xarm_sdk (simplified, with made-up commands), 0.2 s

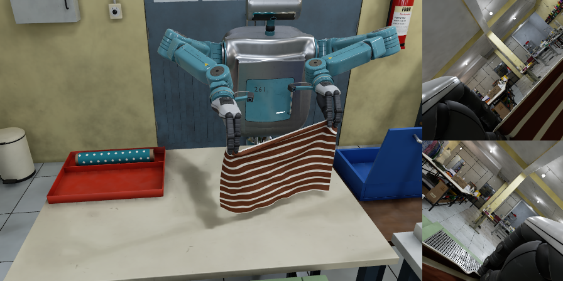R 762 -237 261, 50 0 -86, 86 0 50, 0, tips 12 42 124, 21 46 124, 6 51 126. L 637 60 258, 61 1 -79, -79 -1 -61, 0, tips 14 -38 125, 22 -49 125, 5 -45 124. Base. Camera 1532 -347 685, -89 6 -46, 8 100 -2
right.set_servo_cartesian([761.9, -237.1, 261.0, 149.7, 0.0, 89.7])
right.set_gripper_position(0)
right.move_thumb(12.3, 42.2, 124.4)
right.move_index(21.0, 46.3, 124.2)
right.move_middle(5.7, 51.5, 125.9)
left.set_servo_cartesian([637.1, 60.3, 258.2, -142.1, 0.1, -89.2])
left.set_gripper_position(0)
left.move_thumb(13.6, -38.3, 124.8)
left.move_index(22.0, -49.0, 125.3)
left.move_middle(4.7, -45.2, 124.4)
base.move(0.0, 0.0, 0.0)

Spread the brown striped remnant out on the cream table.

right.set_servo_cartesian([785.2, -234.1, 251.5, 149.2, 0.0, 90.2])
right.set_gripper_position(3)
right.move_thumb(19.8, 76.0, 106.6)
right.move_index(18.2, 26.1, 112.8)
right.move_middle(5.0, 38.6, 118.7)
left.set_servo_cartesian([660.1, 65.0, 250.3, -141.7, 0.2, -89.4])
left.move_thumb(19.4, -74.2, 106.6)
left.move_index(17.9, -26.2, 113.3)
left.move_middle(4.7, -36.1, 118.9)
base.move(-0.2, -0.2, 0.0)
